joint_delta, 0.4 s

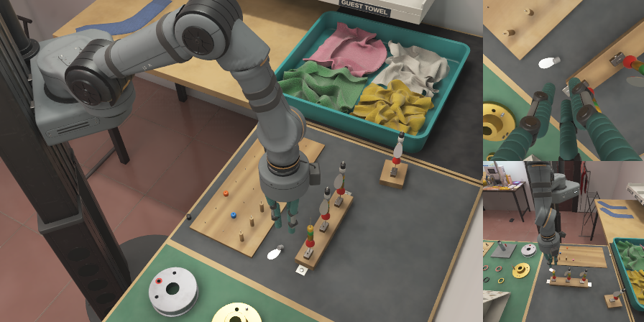R joints 67 -29 52 108 -6 23 5, 408 -367 930, 1 -1 -100, 74 67 0, 22. Torso joints 905. Base. Camera 185 -996 1908, 14 64 -75, 95 -31 -9

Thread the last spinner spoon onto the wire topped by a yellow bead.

R532459624485529379207500 B500500500
